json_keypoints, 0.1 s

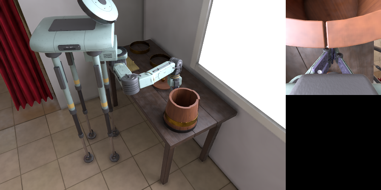R 604 -181 116, 3 -19 -98, -98 -18 1, 0. Base. Camera 293 -1200 1103, 7 72 -69, 100 -8 1
{"arm": {"points": [601.0, -159.0, 233.8, 613.9, -179.5, 115.8, 594.2, -183.1, 116.0]}, "base": [0.0, 0.0, 0.000]}

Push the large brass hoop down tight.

{"arm": {"points": [600.9, -159.1, 227.9, 613.8, -179.5, 110.0, 594.1, -183.1, 110.1]}}
